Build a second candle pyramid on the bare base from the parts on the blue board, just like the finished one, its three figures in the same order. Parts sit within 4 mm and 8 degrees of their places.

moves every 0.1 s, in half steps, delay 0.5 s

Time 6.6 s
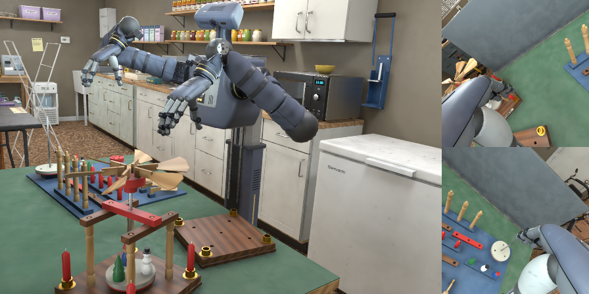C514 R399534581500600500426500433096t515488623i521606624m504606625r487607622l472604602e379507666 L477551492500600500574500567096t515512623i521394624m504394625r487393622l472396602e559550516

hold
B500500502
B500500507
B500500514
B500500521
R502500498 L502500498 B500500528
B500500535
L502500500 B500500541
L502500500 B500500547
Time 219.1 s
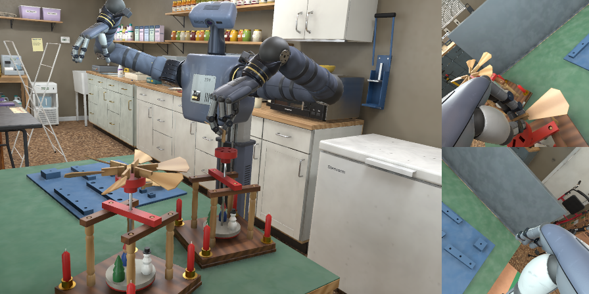C514 R383515603500600500436500424096t515488623i521606624m504606625r487607622l472604602e367506686 L503548475492600504588506548000t515462624i524447626m507446625r490457556l478458550e580525538

L500500502500492500500
L500500502500492502500
L500502500500494502500
L500502500500494500500
L500506500
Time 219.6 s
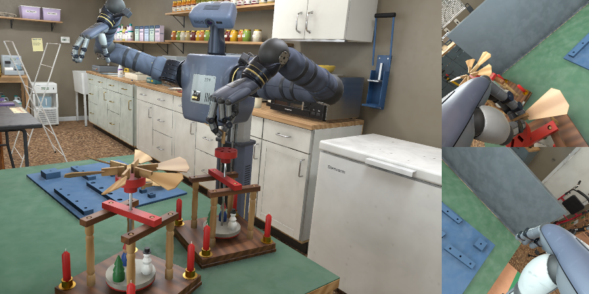C514 R383515603500600500436500424096t515488623i521606624m504606625r487607622l472604602e367506686 L503548475491600503587506550000t515462624i524447626m507446625r490457556l478458550e581525538

L500512500498498500500
L500512502t503486495
L500510502
L500508500
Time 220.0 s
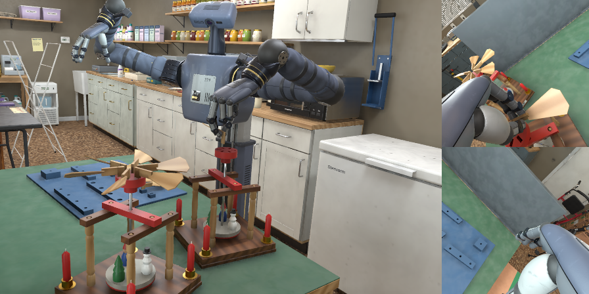C514 R383515603500600500436500424096t515488623i521606624m504606625r487607622l472604602e367506686 L503548475491600503584507554000t515462624i524447626m507446625r490457556l478458550e582525539

L500506500
hold
L500500500
hold
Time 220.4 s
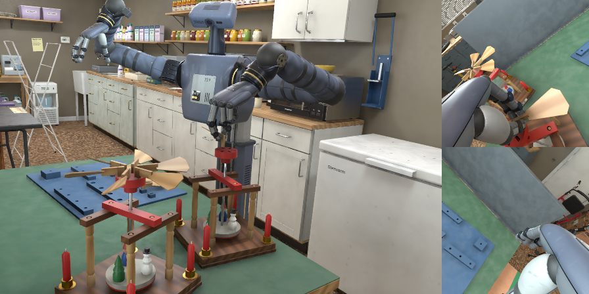C514 R383515603500600500436500424096t515488623i521606624m504606625r487607622l472604602e367506686 L503551475491600502583507555000t515462624i524447626m507446625r490457556l478458550e582526539

hold
hold
L500504500
L498508502498500500500
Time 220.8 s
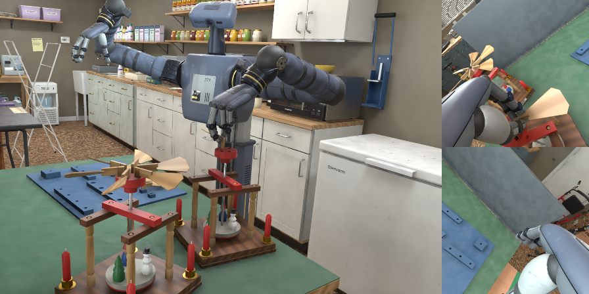C514 R383515603500600500436500424096t515488623i521606624m504606625r487607622l472604602e367506686 L503552475491600502583507555000t515462624i524447626m507446625r490457556l478458550e583526539

L500508502
L500506500
L500508500
L500508500
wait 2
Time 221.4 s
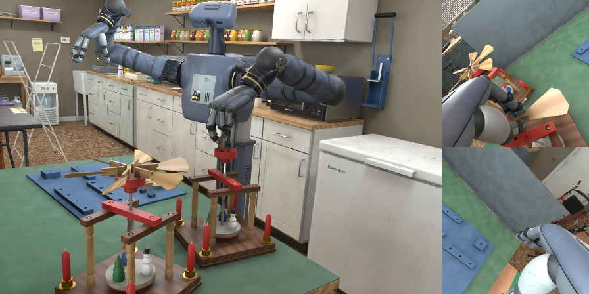C514 R383515603500600500436500424096t515488623i521606624m504606625r487607622l472604602e367506686 L502553475491600501583507555000t515462624i524447626m507446625r490457556l478458550e583526540

hold
Lt502493498i499504499m499503499
Lt500499500i500501500m500501500
Lt500502500i500499500m500498500
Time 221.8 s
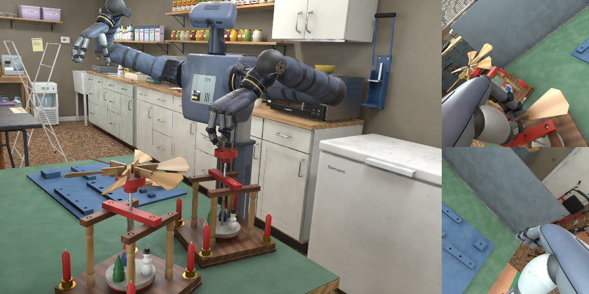C514 R383515603500600500436500424096t515488623i521606624m504606625r487607622l472604602e367506686 L502554475491600501583507555000t515462624i524447626m507446625r490457556l478458550e583526540

Lt500503500i500496500m500497500
Lt500503500i500493501m500496500
Lt500504500i500496500m500496500
Lt500502500i500496499r500502504l500501503
hold
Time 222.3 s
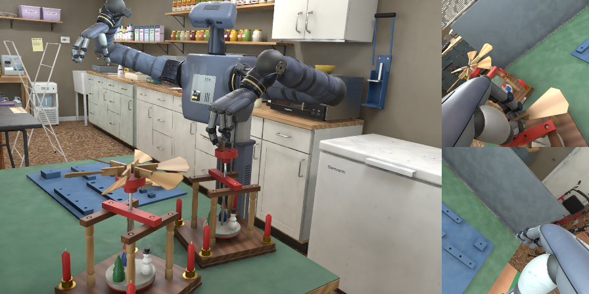C514 R383515603500600500436500424096t515488623i521606624m504606625r487607622l472604602e367506686 L503554475491600501583507555002t515463625i524446626m506445625r490457556l478458550e583526540

Lr500502507l501502506
Ll500501503
L500490500r500500504
L502470500r500500502l500500502
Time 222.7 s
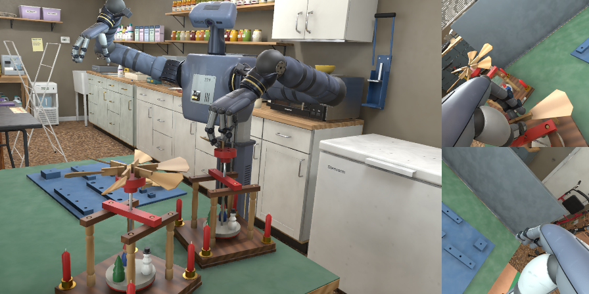C514 R383515603500600500436500424096t515488623i521606624m504606625r487607622l472604602e367506686 L503554475491600501583507555011t515467624i524441627m506441625r490457556l478458551e583526540

L499452506500504500500m500499500r500500502
L493440515500508500500r500500502e489486494
L477442534500518498500t500502500i500499500m500498500l500500502e486484491
L452454562500534498500e480482488
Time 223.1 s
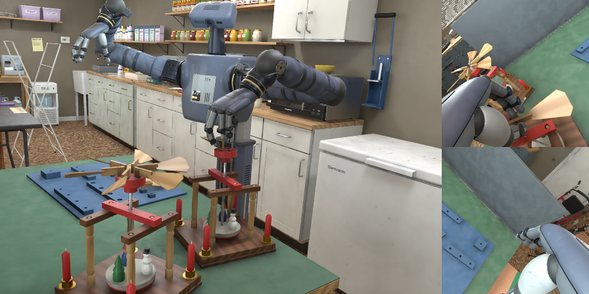C514 R383515603500600500436500424096t515488623i521606624m504606625r487607622l472604602e367506686 L503554475491600501583507555012t515467624i524439625m507440625r490459563l478460556e583526540

L433476584500546498500t500503500i500497500m500497500e479492485
L423500594499550496500l501500501e473498482
L419524593499550496500t500502500e471500482
L422546590500546498500
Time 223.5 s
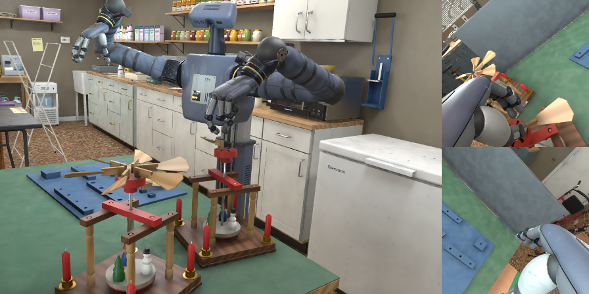C514 R383515603500600500436500424096t515488623i521606624m504606625r487607622l472604602e367506686 L501543477491600501585507551013t515467624i524439625m507439625r490459565l478460558e581524538

L425562584500544498500
L428574581498542498500
L429580577498544500500
L431582574498546500500e446520476
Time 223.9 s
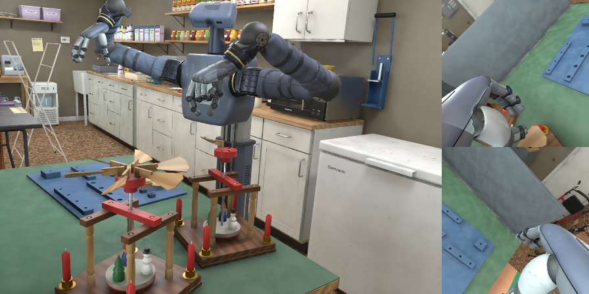C514 R383515603500600500436500424096t515488623i521606624m504606625r487607622l472604602e367506686 L487540496494600503598505519018t515470624i524436625m507436625r490459566l479460559e575522534

L432584572498548500500e438518475
L434588570498548500500
L439592565498546500500
L442598561498544500500
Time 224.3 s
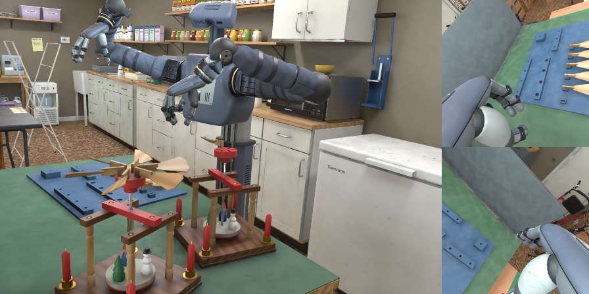C514 R383515603500600500436500424096t515488623i521606624m504606625r487607622l472604602e367506686 L470554515498600503599503485020t515471624i524436625m507436625r490459566l479460560e566526530

L450600553498538500500
L461600541498530502500e446540497
L476586526498518502500
L489562512500508500500
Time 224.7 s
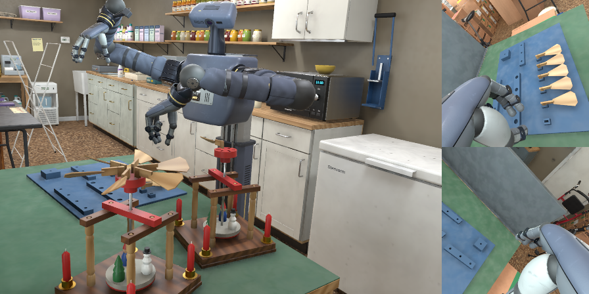C514 R383515603500600500436500424096t515488623i521606624m504606625r487607622l472604602e367506686 L456573530500600502587501450020t515471624i524436625m507436625r490459566l479460560e551532525

L499538504
hold
L500502500
hold
